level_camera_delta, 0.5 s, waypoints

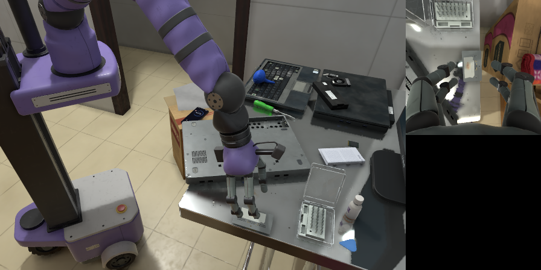R 103 527 409, 26 94 -23, -37 -13 -92, 66, tips 18 -41 147, 18 41 147, -18 41 147, -18 -41 147. Camera 1311, -1 64 77, 100 1 0

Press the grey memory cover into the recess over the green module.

R508536493525500528500t500500500i500500500m500500500r500500500
